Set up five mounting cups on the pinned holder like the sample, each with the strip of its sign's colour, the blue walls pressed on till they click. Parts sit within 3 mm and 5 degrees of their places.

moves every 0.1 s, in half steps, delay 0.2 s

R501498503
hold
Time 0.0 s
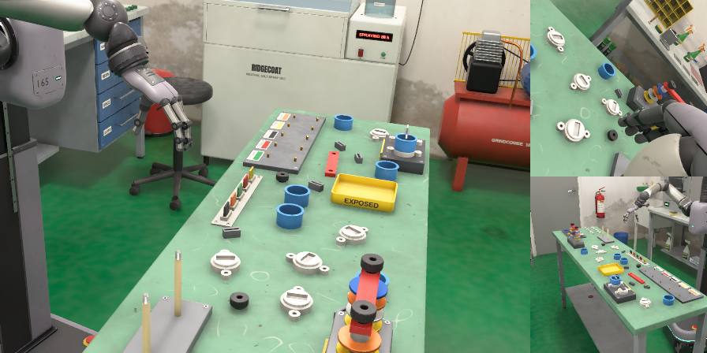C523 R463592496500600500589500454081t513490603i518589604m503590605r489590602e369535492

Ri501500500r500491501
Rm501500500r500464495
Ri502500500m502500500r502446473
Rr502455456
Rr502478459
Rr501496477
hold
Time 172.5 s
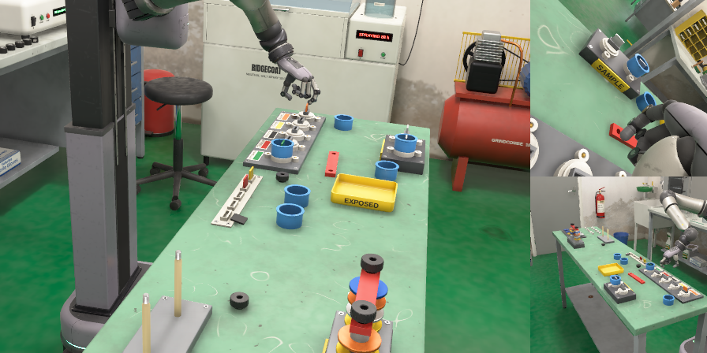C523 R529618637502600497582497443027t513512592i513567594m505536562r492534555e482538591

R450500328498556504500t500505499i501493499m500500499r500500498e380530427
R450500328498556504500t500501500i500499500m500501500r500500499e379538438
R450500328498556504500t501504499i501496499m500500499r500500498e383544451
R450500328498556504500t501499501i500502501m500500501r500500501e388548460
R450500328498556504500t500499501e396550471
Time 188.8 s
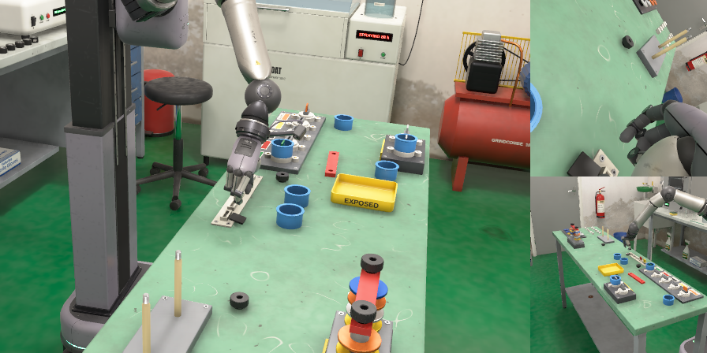C523 R497632523492600502473500404023t514514590i514564591m505536563r492534555e478533590

R499524502500498500500
R496546503500496500500
R496562503
R496562503
R499550502
R499538502
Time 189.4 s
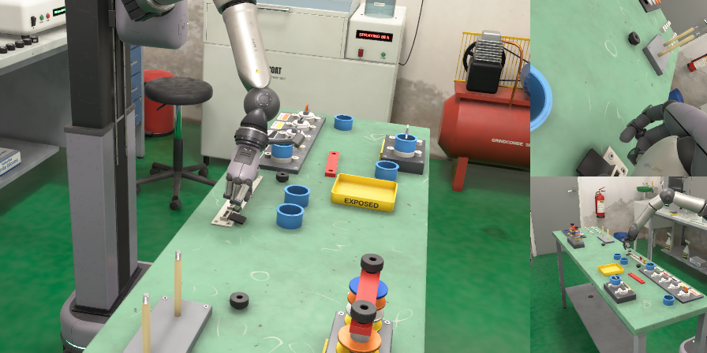C523 R497637523491600502475500403023t514514590i514564591m505536563r492534555e480538589

hold
hold
hold
Rt500504500i500497501
Ri500496501
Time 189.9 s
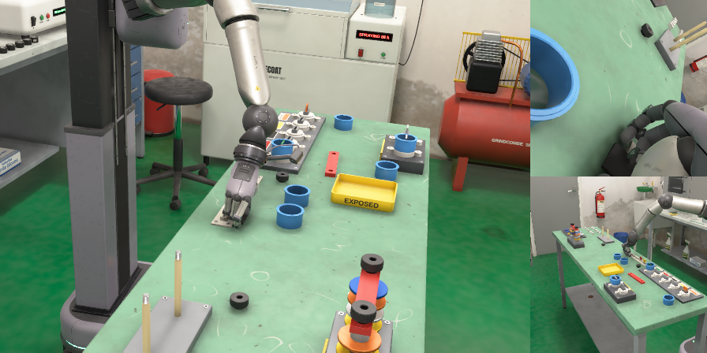C523 R497644523491600502475500403023t514514590i514564590m505536563r492534555e482544589

hold
Rt500503500i500496501
Ri500496501
Rt500502500i500496501
Rt500502500i500496501
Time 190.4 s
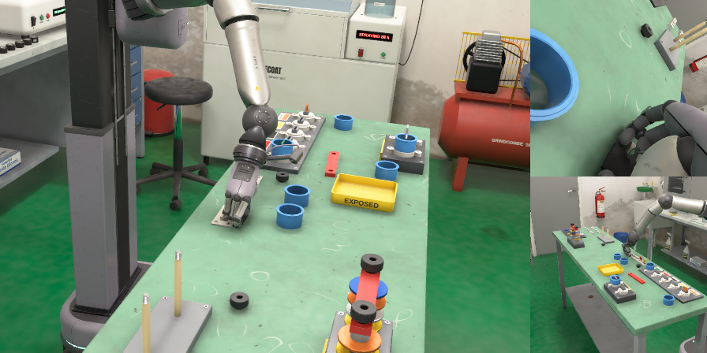C523 R497644523491600502475500403017t514518590i514561590m505536563r492534555e482544589

Rt500503500i500496501
Rt501503500
Rt501500500i500499500m500500499
Rt500502499i500497499m500500498r500500498
Rm500500497
Rt500504499m500500497r500500497
R498494504i500496500m500500497
